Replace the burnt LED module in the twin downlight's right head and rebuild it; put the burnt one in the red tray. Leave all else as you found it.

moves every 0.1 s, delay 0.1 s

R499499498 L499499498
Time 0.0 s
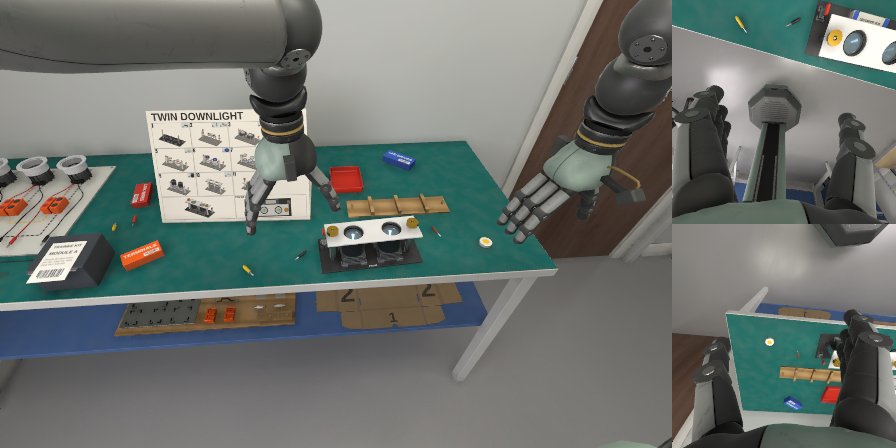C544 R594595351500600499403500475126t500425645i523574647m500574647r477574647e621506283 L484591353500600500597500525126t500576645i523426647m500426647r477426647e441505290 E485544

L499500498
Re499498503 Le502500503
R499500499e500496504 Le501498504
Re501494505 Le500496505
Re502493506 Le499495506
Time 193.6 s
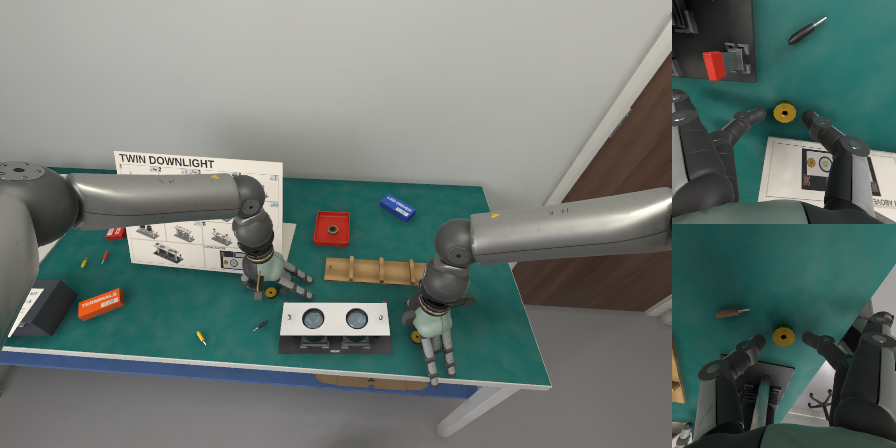C548 R547674322499600500534500406042t500469645i523595635m500529646r477603629e606560306 L462674352500600499400500501041t500530645i523399630m500471647r477401632e412564313 E500548

hold
hold
Rt500501500i500507494 Lm500501500r500497497
Rt500504500m500496500 Lt500496500m500504500
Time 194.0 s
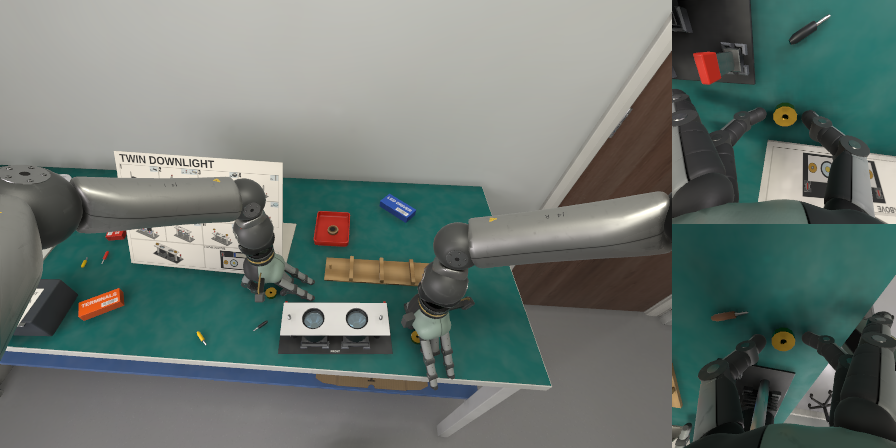C548 R547676322500600500534500406042t500469645i523596635m500529646r477603629e606561306 L462676352500600499400500501041t500530645i523399630m500471647r477401632e412565313 E500548

Rt500505500 Lt500495500m500505500
Rt500505500m500495500 Lm500505500r500496496
Rt500505500m500496500 Lt500495500m500505500
Rt500505500m500496500 Lt500496500m500505500
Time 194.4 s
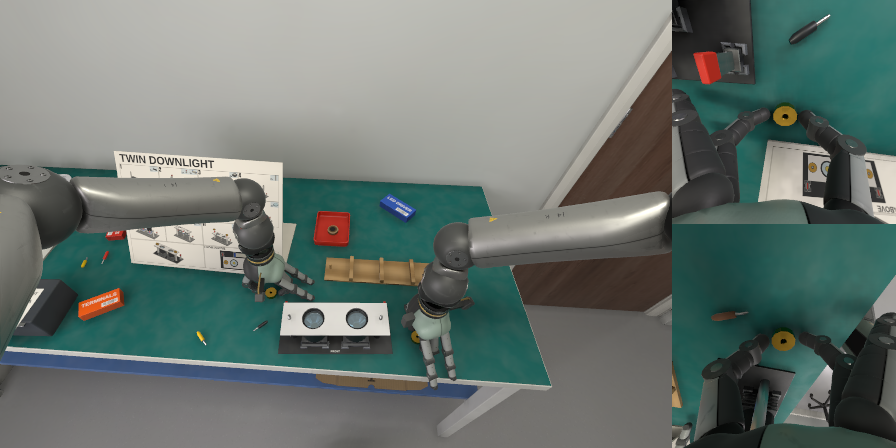C548 R547676322499600500534500406034t500473645i523600632m500525646r477603629e606561306 L462676352500600499400500501033t500527645i523399630m500476647r477402633e412565313 E500548

Rt500505500m500496500 Lt500496500m500505500
Rt500505500m500496500 Lt500496500m500505500
Rt500505500m500496500 Lt500501500m500505500
Rt500502499m500496499 Lt500497499i500499499m500505498r500496497
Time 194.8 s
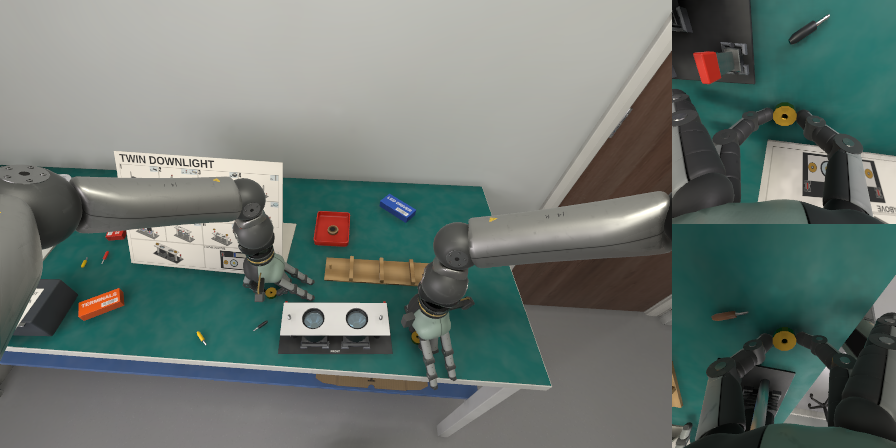C548 R547676322499600500534500406025t500479645i523600631m500521647r477603629e606561306 L462676352500600499400500501024t500523645i523399630m500481647r477402633e412565313 E500548

Rt500506498i500499500m500490497r500496504 Lt500493498i500502502m500511496r500499499
Rt500509496i500496503m500484494r500494505 Lt500488496i500505504m500515494r500503502
Rt500510496i500494505m500484494r500494505 Li500508506r500506505
Rt500511496i500495504m500484494r500494505 L500500499t500488496i500507505m500515494r500506505
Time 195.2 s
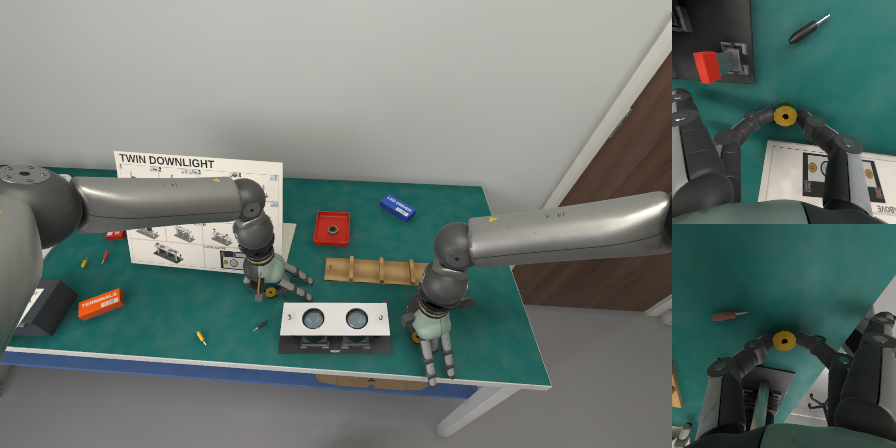C548 R547676322499600500534500406022t500479645i523596634m500520646r477600632e606561306 L462676352500600499400500501022t500522645i523401632m500482646r477402633e412565313 E500548

Ri500497502r500494505 Lt500489497i500507505r500507505
Rt500510497i500497502r500493505 Li500507504
Li500507504r500504503
Ri500497502 Li500507504r500505503
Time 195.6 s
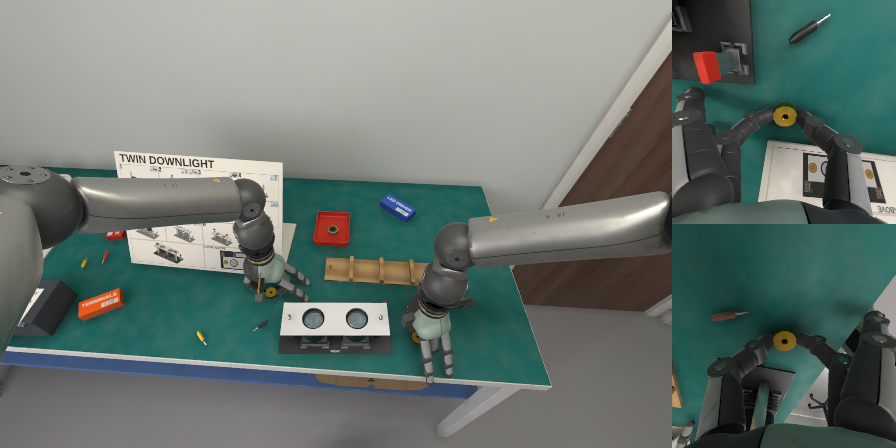C548 R547676322499600500534500406022t500480644i523590639m500520646r477591639e606561306 L462676352500600500400500501022t500522645i523412640m500482646r477410639e412565313 E500548

Ri500497502r500496503 Li500507504
Rr500495503 Li500507503r500502501
R499495499r500497502 L499495499r500502501
R499488499 L499488499
